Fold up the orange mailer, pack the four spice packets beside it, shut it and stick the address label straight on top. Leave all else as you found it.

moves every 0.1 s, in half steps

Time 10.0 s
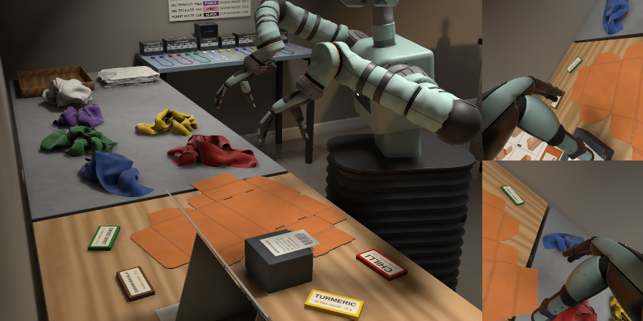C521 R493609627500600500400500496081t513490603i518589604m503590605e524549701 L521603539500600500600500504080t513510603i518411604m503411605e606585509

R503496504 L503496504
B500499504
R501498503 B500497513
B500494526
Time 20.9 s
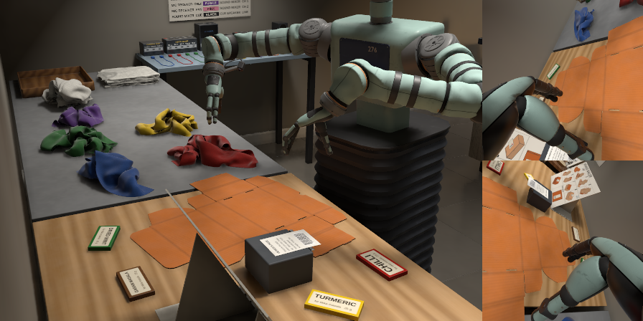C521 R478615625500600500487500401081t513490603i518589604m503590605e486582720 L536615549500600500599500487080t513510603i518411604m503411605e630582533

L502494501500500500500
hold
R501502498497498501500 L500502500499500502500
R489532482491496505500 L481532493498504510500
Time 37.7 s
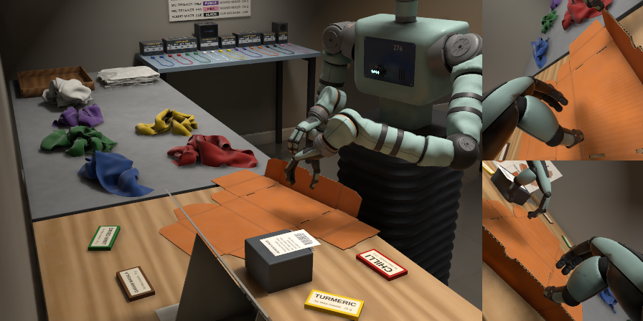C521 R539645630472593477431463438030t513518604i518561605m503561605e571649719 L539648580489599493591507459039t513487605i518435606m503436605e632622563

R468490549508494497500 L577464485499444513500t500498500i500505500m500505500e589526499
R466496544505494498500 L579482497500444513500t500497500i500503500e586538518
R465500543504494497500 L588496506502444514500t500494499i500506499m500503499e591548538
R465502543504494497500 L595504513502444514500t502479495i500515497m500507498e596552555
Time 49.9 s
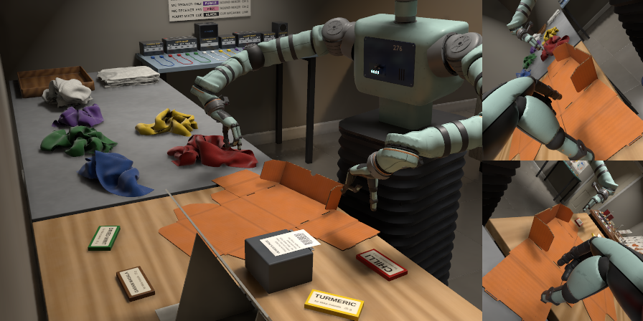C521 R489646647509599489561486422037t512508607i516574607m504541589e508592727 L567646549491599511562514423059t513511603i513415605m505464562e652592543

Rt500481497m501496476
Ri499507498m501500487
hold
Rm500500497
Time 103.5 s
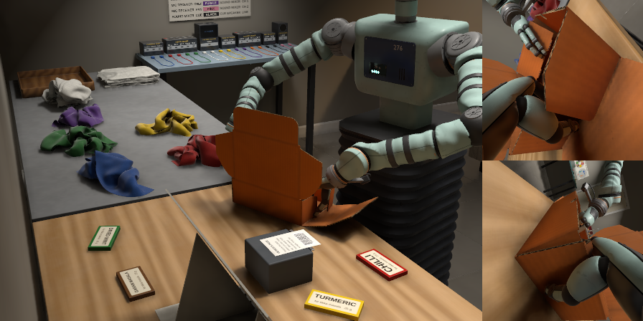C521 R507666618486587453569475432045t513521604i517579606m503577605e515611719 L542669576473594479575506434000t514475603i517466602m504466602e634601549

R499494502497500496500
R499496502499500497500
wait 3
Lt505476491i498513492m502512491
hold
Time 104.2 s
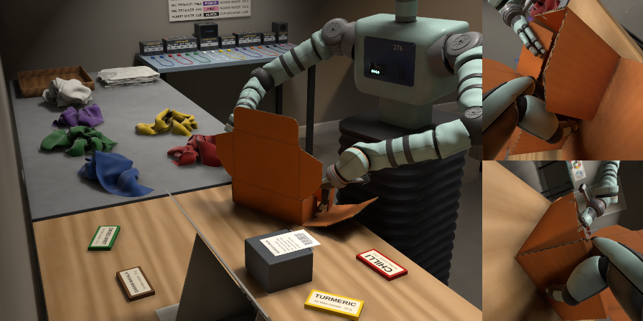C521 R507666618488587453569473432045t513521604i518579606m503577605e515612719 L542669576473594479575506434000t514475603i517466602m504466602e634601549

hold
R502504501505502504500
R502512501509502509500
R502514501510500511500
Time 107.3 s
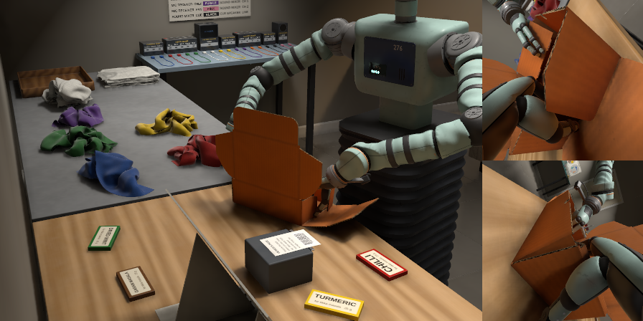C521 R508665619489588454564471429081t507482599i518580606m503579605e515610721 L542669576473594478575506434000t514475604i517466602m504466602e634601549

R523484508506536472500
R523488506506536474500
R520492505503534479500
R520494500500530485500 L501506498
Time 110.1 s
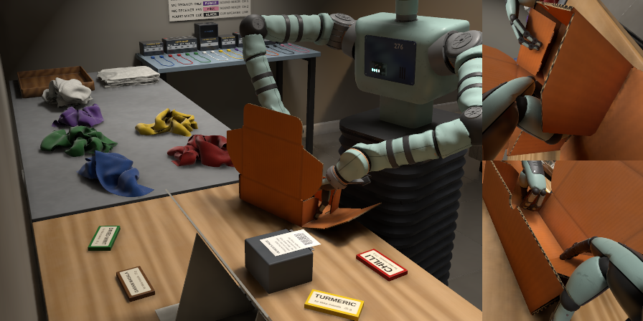C521 R520663623502597476472478407081t495481595i519580606m510589604e507562687 L542670575473594478575506434000t511478604i517468601m504467602e634601549

Rt507502503
hold
Rt505502502
Rt506496499i500501500m500508499
Rt512492499i499498501m497511498
Rt517492500i498494502m495513498
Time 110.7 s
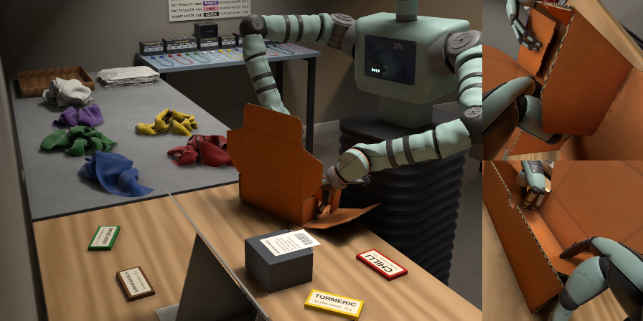C521 R520663623502597477471478407081t499479595i520581606m510595603e507562687 L542670575473594478575506434000t511478604i517468601m504467602e634601549

Rt515495500i495492502m493511497
Rt513498501i494491502m498501501
Rt507500501i492495501m502494502
R504502497i492501499m504492502
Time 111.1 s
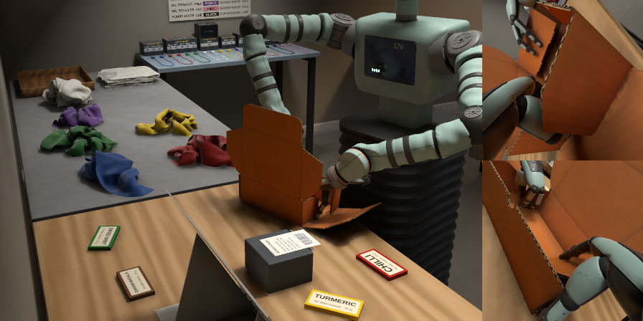C521 R520663623502597477470478407081t511474596i519580607m505602602e507562686 L542670575473594478575506434000t511478604i517468601m504467602e634601549

hold
hold
hold
Rt500501500i500506498m495505499
Ri502515495
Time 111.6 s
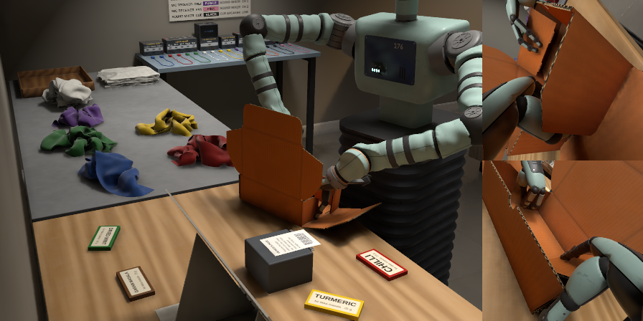C521 R520663623502597477471479407081t510475596i517582606m508597603e507562686 L542670575473594478575506434000t511478604i517468601m504467602e634601549

Rt501500500
Rt501499500i502514494m496503500 Lt506473490i498513492m501508495
Ri500506497m494502501
Ri499499500m493501502
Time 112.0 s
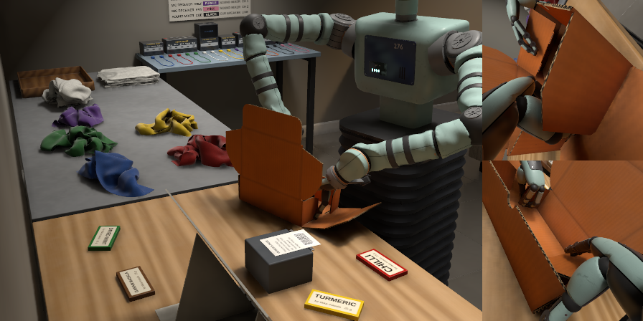C521 R520663623501598478469479407081t509477597i519596601m504603602e508561685 L542670575473594478575506434000t511478604i517468601m504467602e634601549

Ri499497501m493498502
hold
hold
R504500497502502501500t503503502i500502499m503498499
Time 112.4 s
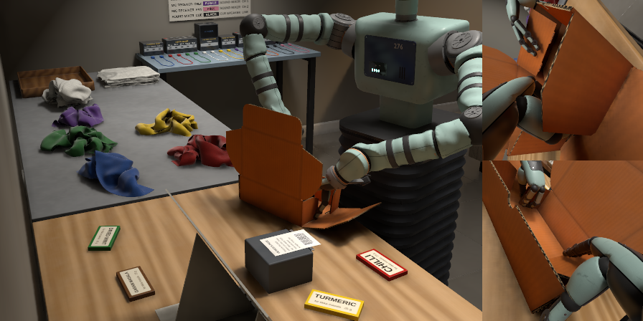C521 R520663623501598478469479407081t508477597i518590604m502604604e508561685 L542670575473594478575506434000t511478604i517468601m504468602e634601549

Rt504506503m505500497
Rm505501497
Rt502504502m502497499
R506500496t502504502i500504498m499495501
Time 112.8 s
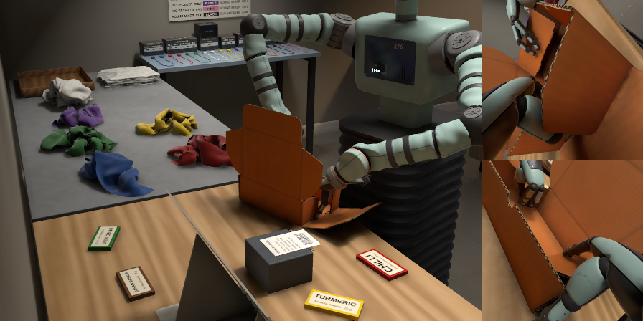C521 R520663623501598478469479407081t510481600i518590604m507602601e508561685 L542670575473594478575506434000t511478604i517468601m504468602e634601549

Rt503504502i500506497m497497502
Ri500508497m494497504
hold
hold
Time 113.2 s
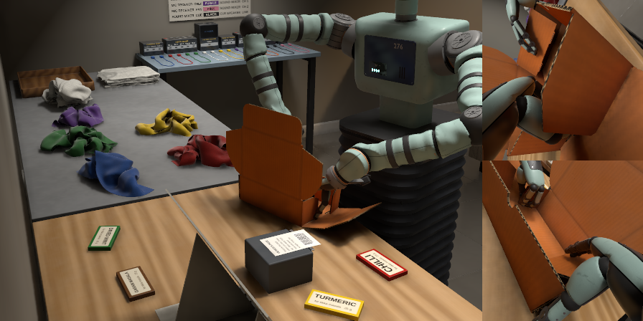C521 R520663623501597478469479407081t511483600i518596601m504601604e508561685 L542670575473594478575506434000t511478604i517468601m504468602e634601549

Ri500496502m499500500 Lm501508493
R506500496m499500499
R511494501504502500500i500496502m499500498
R518486504504506500500m498499498
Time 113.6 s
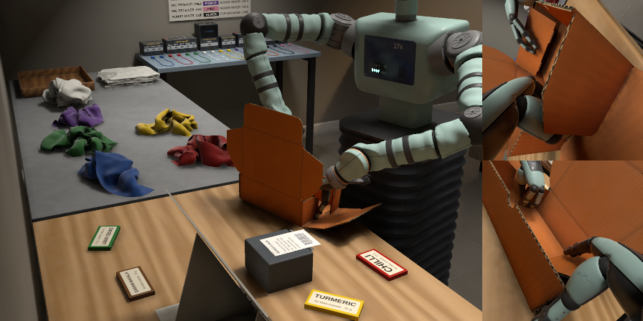C521 R521662624501598479468480407081t512484601i518592603m504602602e508560685 L542670575473594478575506434000t512478604i517468601m504468601e634601549

R528488502504510495500t502502501m498498499
R534494498502514490500t502503501m497497501
R532496497500520480500
R526496497497520472500m500498503
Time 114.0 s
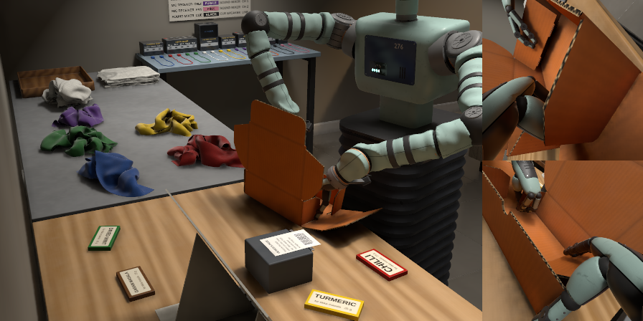C521 R526660624508597478456484412081t511484601i518592603m503602601e509559683 L542670575473594478575506434000t511479604i516469601m504468601e634601549

R515498496499514479500m501495505
R509500495m502492506 Lt507471489i498510493m501507495
Rm500490506
Rm498489504
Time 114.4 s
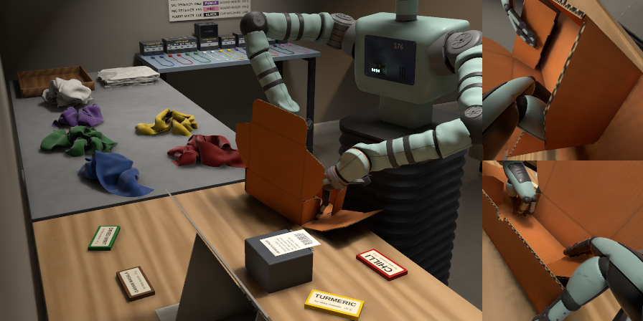C521 R527660624513596476451485414081t511484600i518592603m506600606e508560686 L542670575474594478575505434000t511479604i516470601m504468601e634601549

R506502496m495491502
R503508499502502496500
R501512503500502496500
R498514504500502496500
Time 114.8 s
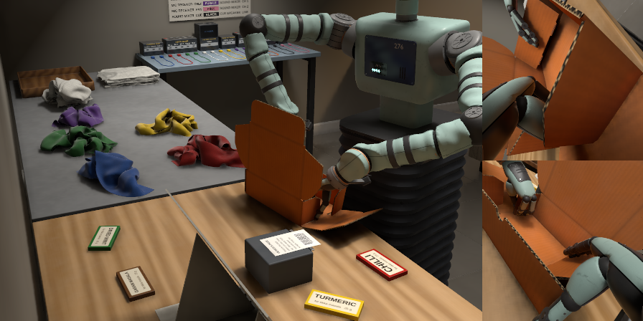C521 R527661624514596474451484414081t511484600i518592603m505599605e507561687 L542670575473594478575506434000t511479604i516469601m504468601e634601549

R497514505500504496500m498503497
R497512505498504495500m496505495
R496512505m495507493
Rm493504495
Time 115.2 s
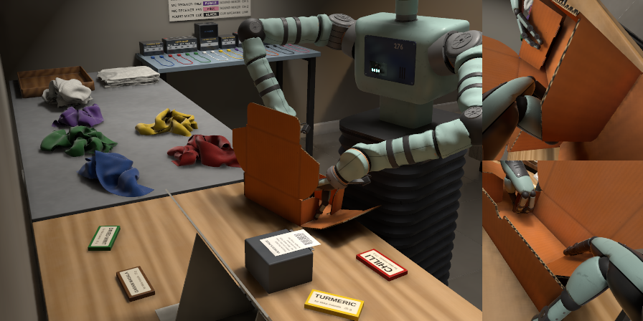C521 R526664625516595472450484415081t511485601i518592603m504605599e506565690 L542670575473594478575506434000t511479604i517469601m504468601e634601549

R500502500501502498500m492499499
Rt502502501m492494505
Lt508471489m501508494
Rt501500500m502495504
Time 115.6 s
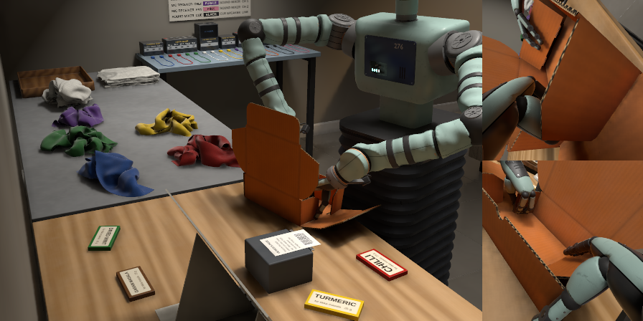C521 R526664625517594472451483415081t511485601i518592603m501605601e506566691 L542670575473594478575506434000t511478604i517469601m504467601e634601549

Rt499494497i500502499m504491505
Rt498491496i500503499m505487506
Rt497492496m502484506
Rt497494497m499486504
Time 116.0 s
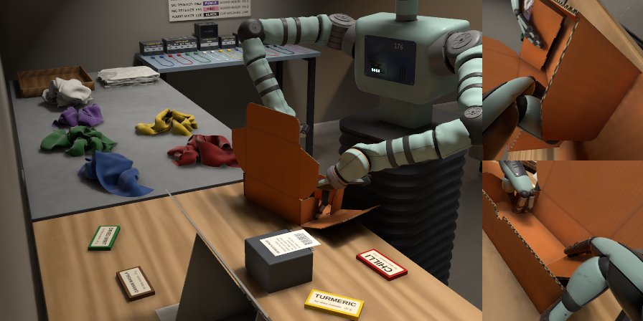C521 R526664625517595472450484415081t508477597i518595602m508597606e506566691 L542670575473594478575506434000t511478604i517469601m504467601e634601549

Rt498498499m494491502
Rt500501501m491496499
hold
hold
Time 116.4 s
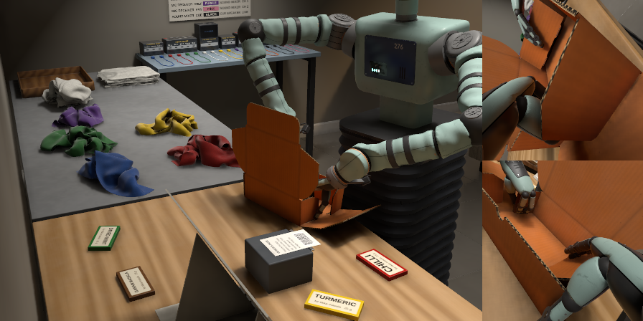C521 R526664625517594472450484415081t507482600i518595602m504597604e506566691 L542670575473594478575506434000t511478604i517469601m504467601e634601549

hold
R497498501496506503500
R496496500491508505500
R495496502489508506500 Lt509472489m501509493
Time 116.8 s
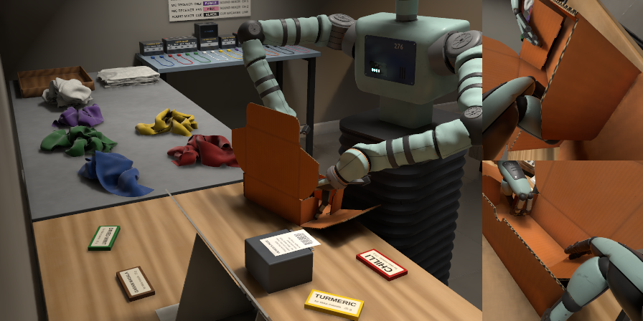C521 R525663625514593467449479417081t506480599i518595602m503595604e506567692 L542670575473594478575506434000t511478604i517469601m504467601e634601549

R496494503489506506500
R501488503494504508500
R503482504498502510500e496500509
R503474508499498513500t504501500m503511497e494496522
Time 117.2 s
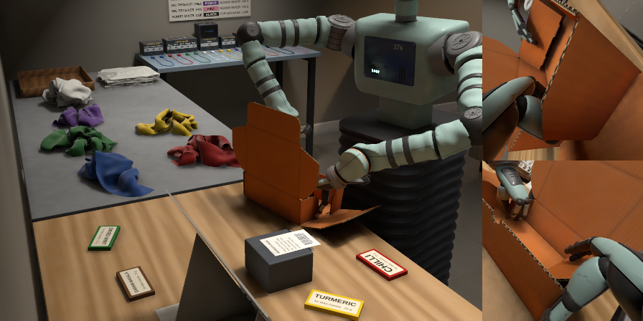C521 R525661625508593463450472418081t507480599i518595602m501594604e505568694 L542670576473594478575506434000t511478604i517468601m504467602e634601549

R506466511499496511500t505503501m506514496e496482518
R503464512497502505500t503502500m508515494e498480519
R501472516493506497500t500499500m506510495e496490527
R501478516492506494500i500498501m500499500e496494527
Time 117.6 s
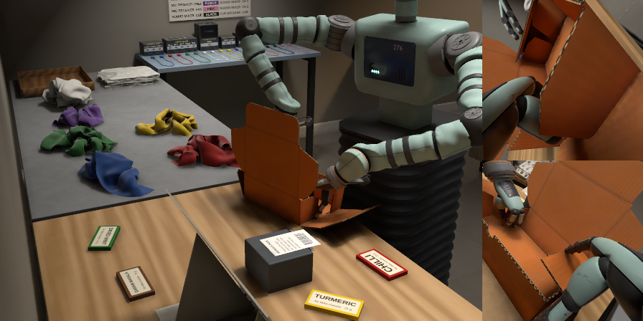C521 R525654628506591460450468420081t511481599i518595602m509611598e504565700 L542670576473594478575506434000t511478604i517468601m504467602e634601549

Ri500496502m496493504
R501496503t499500500i500499501m495491505
Ri500498501m497494503
L502498501500500500500
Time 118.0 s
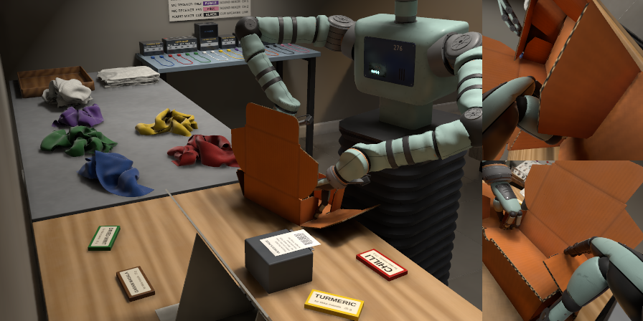C521 R525653629506591459449467421081t509480599i518593603m504602603e504565701 L542670576473594478575506434000t511477604i517468601m504467602e634602549

R502498501m499498500
Lt509473490m501511493
hold
hold
R502490505496502498500i501499500
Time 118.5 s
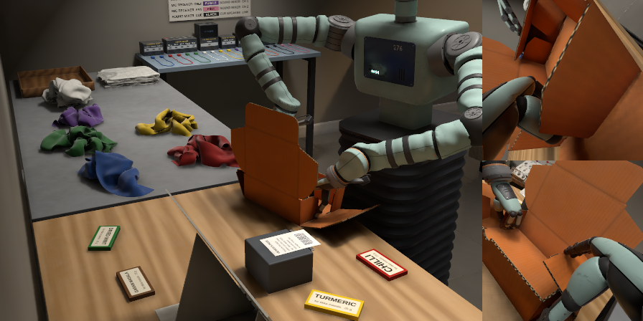C521 R525653629506591459449467421081t509480599i518593603m503601603e504565701 L542670576473594478575505434000t512478604i517468601m504467602e634601549

R503484512493504497500e496506531
R502488510495502497500i500501499e497510530 Lm501511491
Ri500504498e499506511
hold
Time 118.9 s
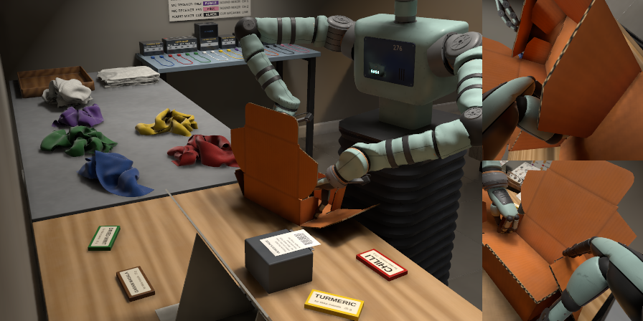C521 R525651630507589456447466423081t509480599i519590604m503601603e503566706 L542670576473594478575505434000t513478604i517468601m504467602e634601549

Ri500505498
Rt499501501i500508496m500492502
Rt500509504i501508496m500482504
Ri502508496m500480504
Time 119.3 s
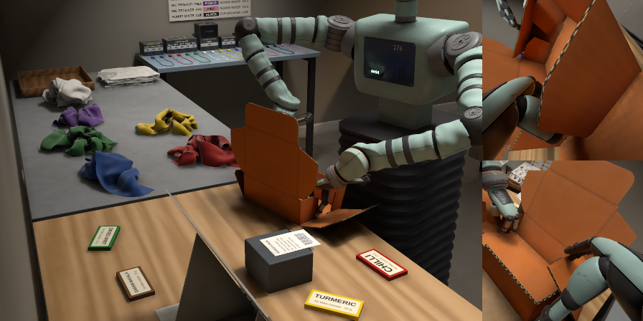C521 R525651630507589456447465423081t509485601i519596601m503591606e503566706 L542670576473594478575505434000t513478604i517468601m504467602e634601549

Ri502508496m500480502
R502498501i501508495m500481500
Ri501508494m500485499
Ri500508494m500492497
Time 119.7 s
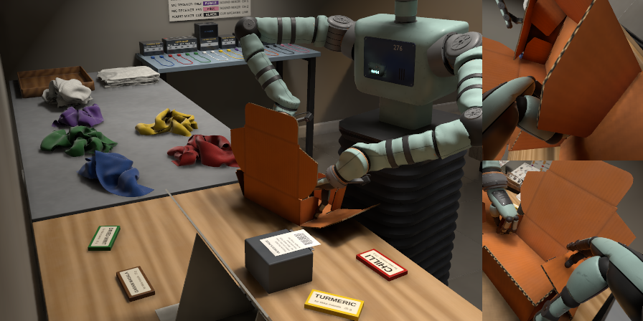C521 R525651630506589455447465423081t509490603i520603597m504575606e503566706 L542670576473594478575505434000t513478604i517468601m504467602e634601549

Rm500501497
Ri500507494m500510497 Lt507473490i498511493m502512491
Ri501507494m500519498
Ri501507494m500519497
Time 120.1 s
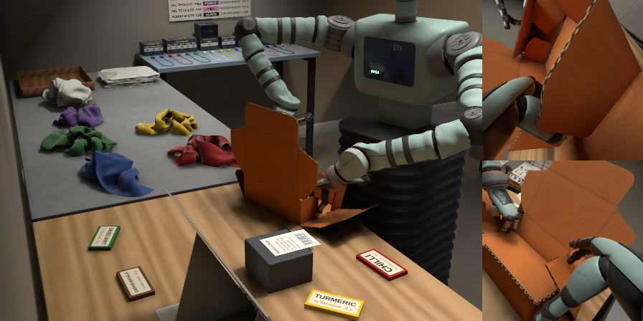C521 R525651630507589456447466423081t509490603i520609593m503588603e504566706 L542670576473594478575505434000t512478604i517468601m504467602e634601549

Rm500508501
Rm500496502
Rm500490504
Rm500485503
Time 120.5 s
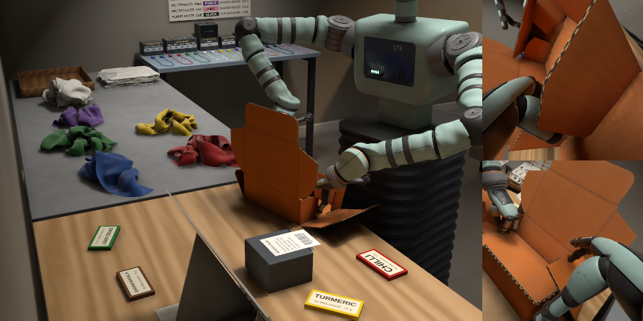C521 R525651630507589456447465423081t509489603i521611591m503588605e504566706 L542670576473594478575505434000t512478604i517468601m504467602e634601549

Rm500484502
Rm500483501
Rm500486500
Rm500493500
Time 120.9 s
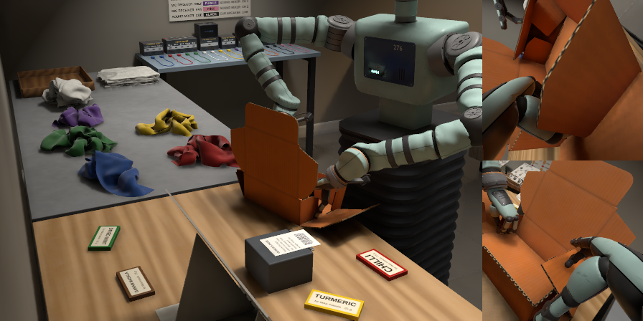C521 R525651630506589455447465423081t509490603i521612591m504576606e503566706 L542670576473594478575505434000t512478604i517468601m504467602e634601549

R502500505499508502500m500502499 Lt506473490m502512490
R501500512495522506500m499510499
R499500517492532512500m499517497 L502502501
R497502521494538513500m499518496
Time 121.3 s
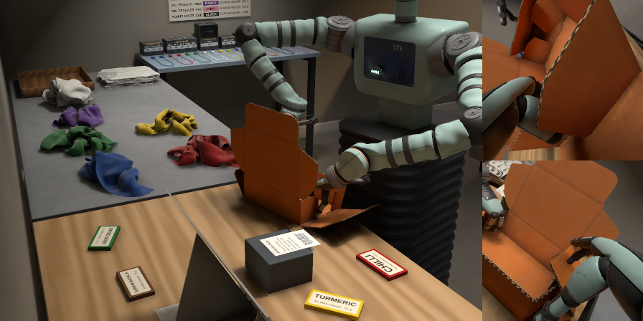C521 R524651633493587452436459435081t509490603i521612591m503588604e503570705 L542670576473594478575505434000t512478604i517468601m504467602e634601549

R496508522497540512500m500512497
R493520525500540509500m501499501
R492524523502532505500m501491502
R497512512503516504500m500490502
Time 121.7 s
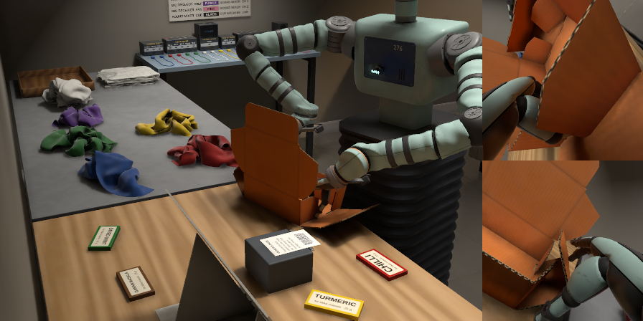C521 R522655638477587456424455452081t509490603i521612591m503589604e504580701 L542670576473594478575505434000t512478604i517468601m504467602e634601549

Rm500493501 Lm502513489
R502498501
hold
R496502505501502498500m500498501
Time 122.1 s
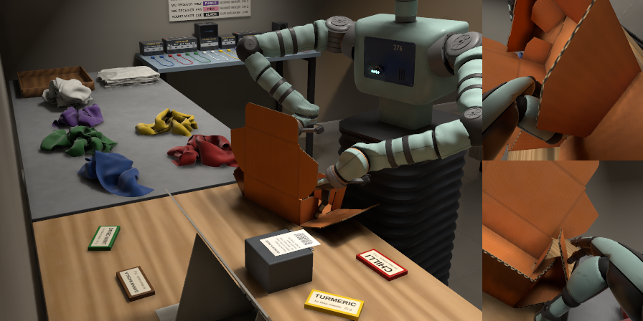C521 R522655638476587456424455453081t509490603i521612590m503585605e504581701 L542670576473594478575505434000t512478604i517468601m504467602e634601549

R488512512503504495500m500497501e499496506
R489512510504506495500m500497502
R500504496503508499500i500501499m501496502
R510496483504508502500m501497501
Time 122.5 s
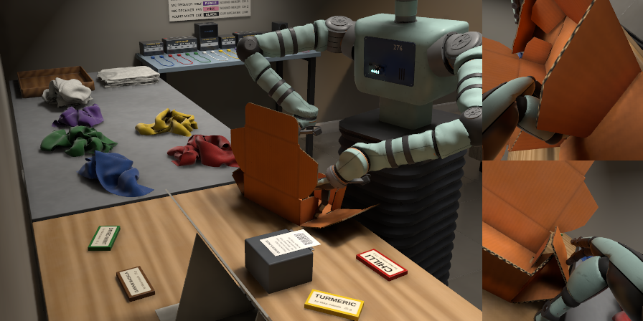C521 R520657639476588459421458455081t509490603i521612590m503583606e505581700 L542670576473594478575505434000t512478604i517468601m504467602e634601549

R517490477505508504500m501499500
R521490474504510506500m501501498
R522492473504508506500m501502497
R521492474505508504500m501502496
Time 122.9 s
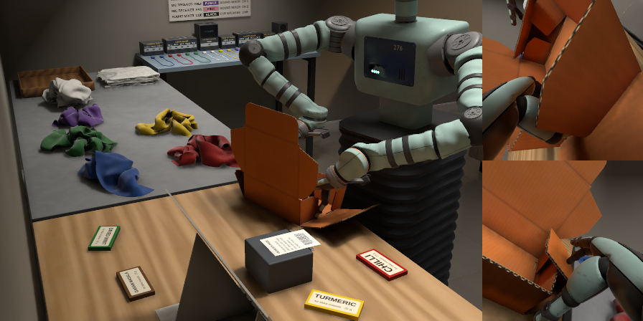C521 R524656633469588464420456460081t509490603i521612591m504584604e507583690 L542670576473594478575505434000t512478604i517468601m504467602e634601549

R521494474503508504500m500502498
R518496480503506504500m499501500
R511496490m499499503
Rm499493505
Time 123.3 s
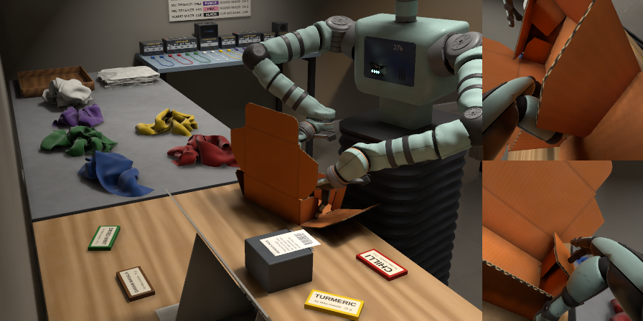C521 R527655630466588467419455462081t509490603i521612591m503587603e509584682 L542670576473594478575505434000t512478604i517468601m504467602e634601549

R500498500500500500500m500492505
Rm500491504
Rt502511502m501498501
Rt503518503m501499499 Lt506474490m502514488
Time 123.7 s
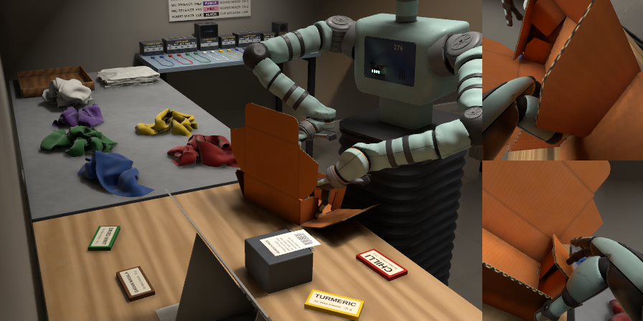C521 R527655630465588466420454463081t510492603i521612591m503585607e509584682 L542670576473594478575506434000t512478604i517468601m504467602e634601549

Rm501499497
Rt501511501m502500497
Rm501500497
Rm501498498
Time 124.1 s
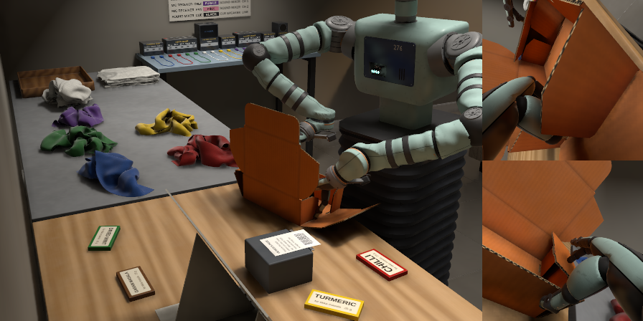C521 R527655629466588467419455462080t511506605i521612590m504586603e509584682 L542670576473594478575505434000t512478604i517468601m504467601e634601549

Rt500504500m500495500
Rm499494502
Rm498494505
Rm497492505
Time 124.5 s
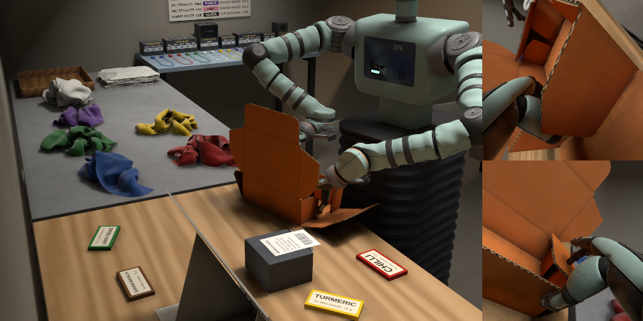C521 R527655630466588467419455462077t511508605i521612590m503583606e509584682 L542670576473594478575505434000t512478604i517468601m504467601e634601549

Rm498493504
Rm498496502
Rm499498500
Rt502505498m501500497
Rt503515499m502505496
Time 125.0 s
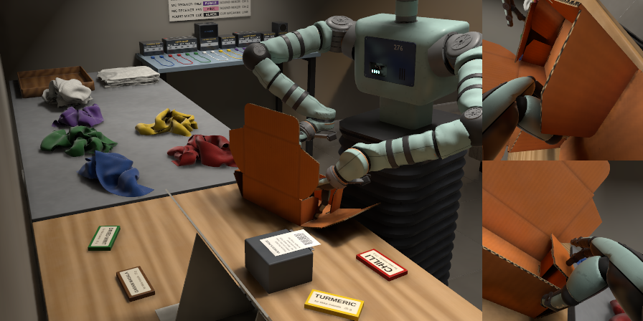C521 R527655630466588467420454462076t511509605i521612590m502583607e509584682 L542670576473594478575506434000t512478604i517468601m504467601e634601549

Rt506530497m503507495
Rt507529495m503504495
Rt508529492m502499498
Rt508526489m500492502
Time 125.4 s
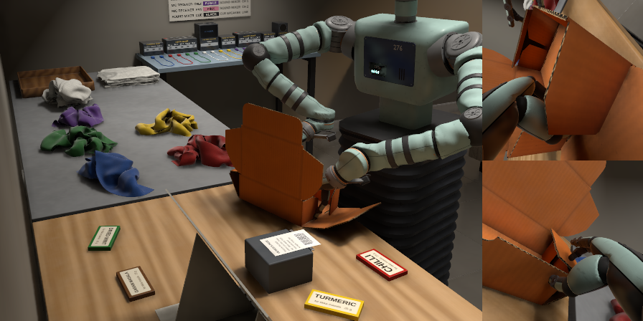C521 R527655630466588467419455462052t517537602i521612590m506590601e509584682 L542670575473594478575505434000t513478604i517468601m504468601e634601549

Rt506515494
Rt502497502
Lt504474491i498512492
Rt514477505
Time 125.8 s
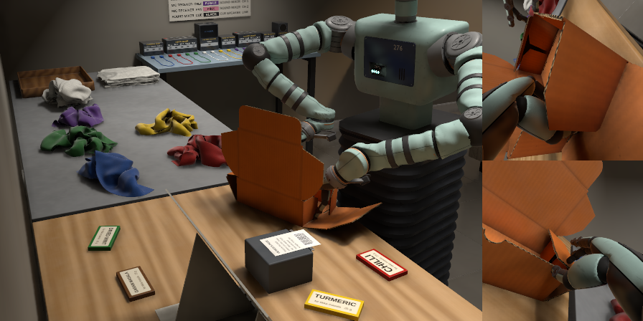C521 R527655630466588467419455462041t521544600i521612590m505583604e509584682 L542670575474594478575505434000t513478604i517468602m504468601e634601549

Rt514473504
Rt512480502
Rt504494500
Rt501503499
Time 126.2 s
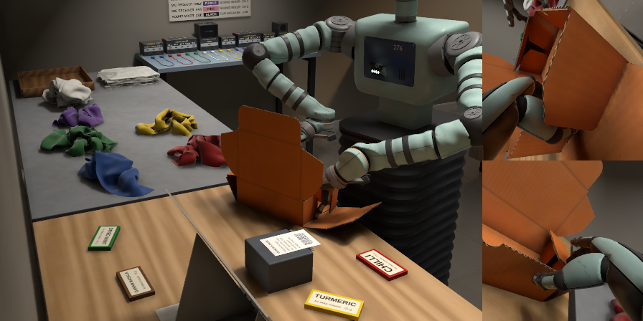C521 R527655629466588467419455462064t535521604i521612590m505583604e509584682 L542670576474594478575505434000t513478604i517468601m504468601e634601549

Rt500506499
R501498503
hold
hold
